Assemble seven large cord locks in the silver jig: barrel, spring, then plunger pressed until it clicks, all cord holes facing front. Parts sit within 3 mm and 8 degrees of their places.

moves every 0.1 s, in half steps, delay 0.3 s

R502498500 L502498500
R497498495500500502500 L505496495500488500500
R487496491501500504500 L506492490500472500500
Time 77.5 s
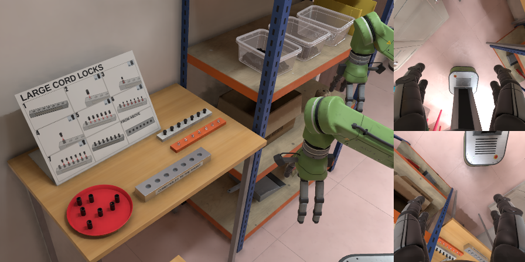C539 R624681518500600500507500400126t518426647i518574647m482574647r482426647e694645497 L573688421500600500494500600126t518574647i518426647m482426647r482574647e646646408

R473492484500498506500e484500504 L508488484501454498500
R464490478500498506500e479496505 L510486481501440498500
R456488474500498508500e477496506 L509484477501432496500
R454488472499500511500e476496504 L507484478501432496500
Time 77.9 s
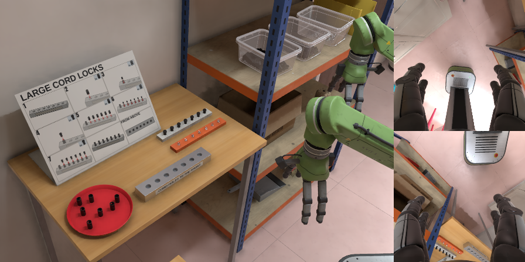C539 R622681517498600500507500400126t518426647i518574647m482574647r482426647e693645497 L573687420500600500480500598126t518574647i518426647m482426647r482574647e646646408

R452486473499500513500e476498504 L504482476503432497500
R452488473499498513500e472502503 L506484476503432497500
R456488474499498511500 L506486476501438498500
R461490475498498509500 L505486478501444498500
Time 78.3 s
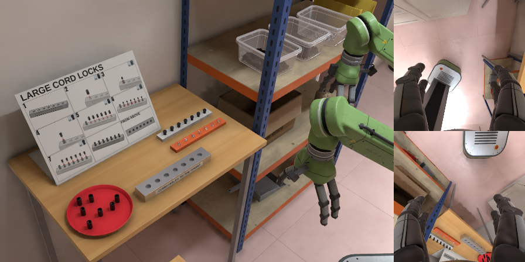C539 R612679511493600500507500400126t518426647i518574647m482574647r482426647e689644498 L574684416502600502437500578126t518574647i518426647m482426647r482574647e646645406

R464490478498498509500 L503486481502448500500
R459488477499498511500 L504486476504444499500
R454488474499500511500 L505486472503436497500
R451486471499500511500 L505482470504432499500
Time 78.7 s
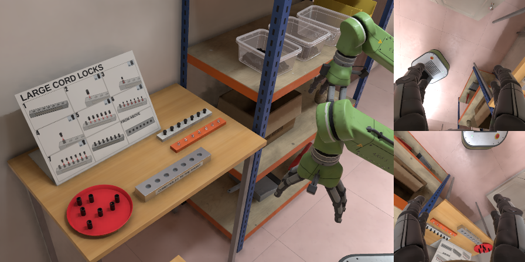C539 R603677506486599499509500400126t518426647i518574647m482574647r482426647e683645499 L575681411502600505410500543126t518574647i518426647m482426647r482574647e646646403

R452486473499498513500 L504482468502432500500
R452488473499498513500 L504484466504432499500
R452488473499498511500 L504486466504432501500
R451488471499498511500 L504484466502432501500
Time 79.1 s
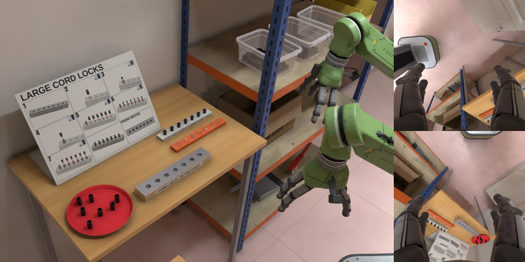C539 R592675501479598498509500400126t518426647i518574647m482574647r482426647e676646498 L575678405499600508400500498126t518574647i518426647m482426647r482574647e647644400

R452488473499498513500 L506484466502432501500
R454488472499498513500 L507484463502432501500
R454486474499498511500 L507484461502432501500
R457488476499498511500 L507484463502432501500
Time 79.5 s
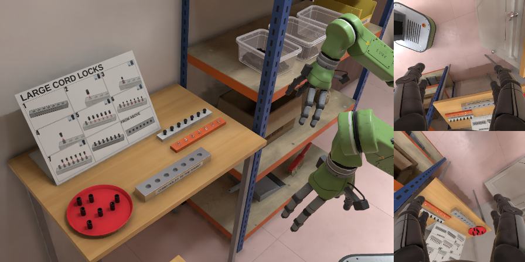C539 R582673495472596497511500401126t518426647i518574647m482574647r482426647e669646497 L575675398495599509413500450126t518574647i518426647m482426647r482574647e649645396

R462490479499498511500 L509484463503434503500
R469492483500500508500 L510484465501438504500
R476490485500500506500 L510486467500442502500
R483492488 L508488473500454502500
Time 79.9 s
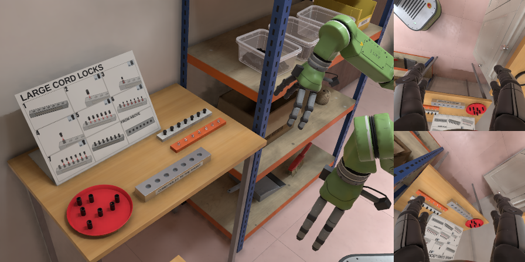C539 R572670489466594496512500401126t518426647i518574647m482574647r482426647e663646496 L576673390489599507447500415126t518574647i518426647m482426647r482574647e651645394

R488496493499500504500 L506492482500470500500
L504496491500484500500
R500498500
hold
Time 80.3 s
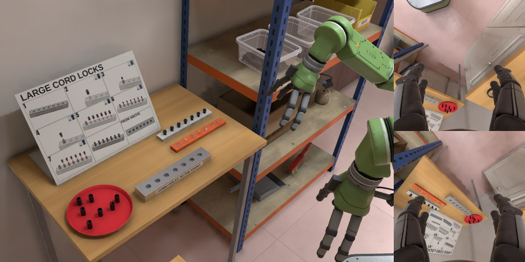C539 R566669486463593496512500401126t518426647i518574647m482574647r482426647e659645495 L578670384485599503482500402126t518574647i518426647m482426647r482574647e653646392

hold
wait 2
L504496501
R504496501 L506496500
hold
